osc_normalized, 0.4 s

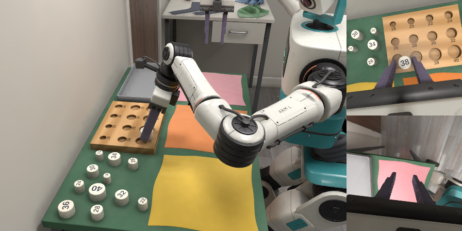R 414 -236 998, -1 9 -100, -98 -18 0, 50. L 505 289 898, 34 6 -94, 17 -98 0, 48. Base. Camera 200 1015 1468, 25 -80 -55, -95 -30 0

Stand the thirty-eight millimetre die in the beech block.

[0.000, 0.000, 0.000, 0.000, 0.000, 0.000, 0.22, 0.001, 0.001, -0.036, 0.000, 0.000, 0.000, 0.24, 0.000, 0.000, 0.000]
